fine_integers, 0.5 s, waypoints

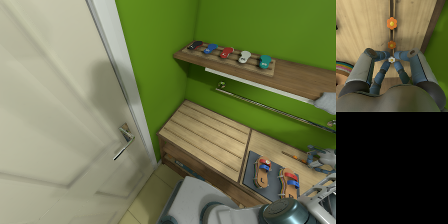R 629 -414 790, 5 -12 -99, 69 -71 11, 23, tips 0 -20 158, 21 0 158, 0 21 158, -21 0 158. Base. Camera 4 205 1496, 53 35 -77, 55 -83 0
62881,-41414,79035,27960,11343,-22,2275,0,-2043,15795,2113,0,15757,0,2132,15765,-2112,0,15764,0,0,0

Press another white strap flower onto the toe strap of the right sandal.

62890,-41419,79072,27958,11340,-19,206,0,-1596,15612,1263,0,15581,0,1281,15559,-1237,0,15587,5,0,2
